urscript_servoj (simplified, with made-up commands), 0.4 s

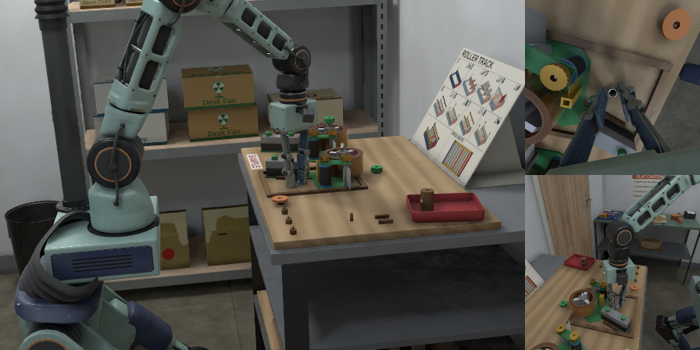R joints 4 19 32 112 -13 53 -85, 426 174 40, 0 0 -100, -87 -49 0, 23. Torso joints 219. Base. Camera 160 -1558 614, 10 95 -31, 99 -12 -5
servoj([0.0664, 0.3307, 0.5661, 1.9483, -0.2200, 0.9193, -1.4771])
rq_move(213)
set_torso([0.219])
set_base([0.000, 0.000, 0.0000])

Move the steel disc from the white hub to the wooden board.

servoj([0.0928, 0.2548, 0.5900, 1.8382, -0.1568, 1.0917, -1.5315])
rq_move(208)
